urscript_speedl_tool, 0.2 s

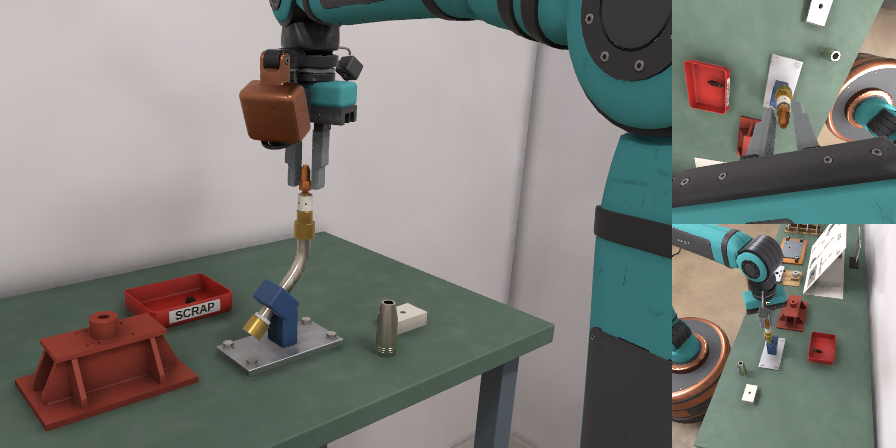R -31 194 846, 0 100 0, 91 0 -40, 22. Camera 1222, 1 29 96, 100 -3 0

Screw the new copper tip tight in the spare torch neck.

speedl(in_tool([0.002, -0.002, 0.000, 0.00, 0.00, 0.00]), a=5)
rq_move(255)
